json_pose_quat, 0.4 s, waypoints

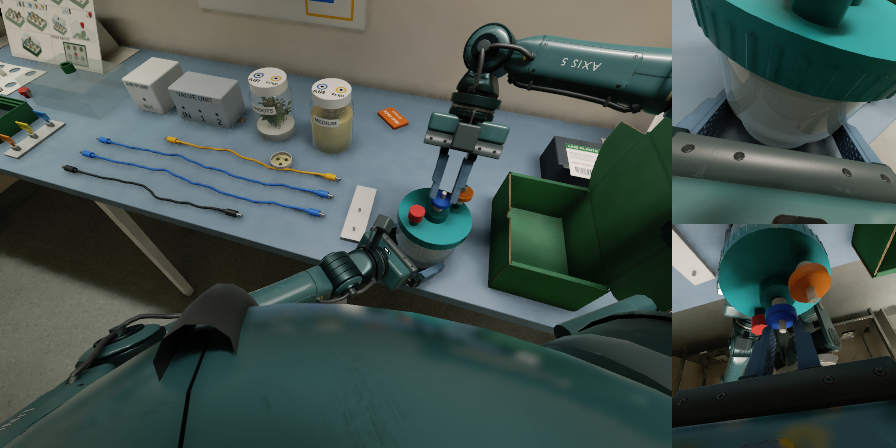R 372 -301 1032, -41 32 -85, -62 -79 0, 22. L 372 -289 871, 23 -90 -38, -97 -25 1, 110. Base. Head -18 54. Camera 99 -23 1415, 56 -18 -80, -31 -95 0
{"right": {"position": [0.372, -0.301, 1.032], "rotation": [0.087, -0.909, 0.315, 0.257], "gripper": 0.022}, "left": {"position": [0.372, -0.289, 0.871], "rotation": [0.344, 0.657, -0.506, 0.440], "gripper": 0.110}, "base": [0.000, 0.000, 0.000], "head": [-0.314, 0.935]}

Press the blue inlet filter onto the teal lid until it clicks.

{"right": {"position": [0.379, -0.305, 1.081], "rotation": [0.087, -0.911, 0.311, 0.256], "gripper": 0.068}, "left": {"position": [0.360, -0.238, 0.892], "rotation": [0.345, 0.659, -0.505, 0.439]}}
